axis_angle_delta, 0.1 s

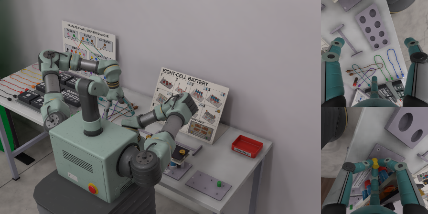R 383 87 30, 32 -1 -95, 95 1 32, 11, tips 0 -12 145, 14 9 145, -11 7 146. L 434 289 190, 0 -1 -100, -100 -5 0, 142, tips 0 82 146, 71 -41 147, -71 -41 147. Base. Camera -717 -860 1263, 67 51 -55, 59 -81 -3

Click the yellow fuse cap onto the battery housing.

right position: 0.0 0.0 0.3; rotation: -0.35 0.74 0.58 0.1; gripper: 0.0; thumb: 0.0 1.5 -0.8; index: -2.5 -1.4 -1.7; middle: 2.5 -1.4 -1.9
left position: 0.1 0.0 0.0; thumb: 0.0 0.0 0.0; index: 0.0 0.0 0.0; middle: 0.0 0.0 0.0
base: 0.0 0.0 0.0
